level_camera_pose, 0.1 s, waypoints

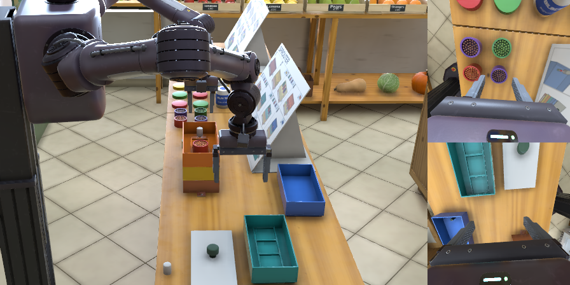R 79 715 1225, 0 100 1, -100 0 -5, 110. L -30 778 1781, 0 100 0, 100 0 4, 60. Base. Camera 840, 1 45 89, 100 -2 0
R520679556500600501400500495110 L492694695500600500600500504060 B500500500

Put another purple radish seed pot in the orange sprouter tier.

R528684536500600500400500496110 L492694695500600500600500505060 B500501500
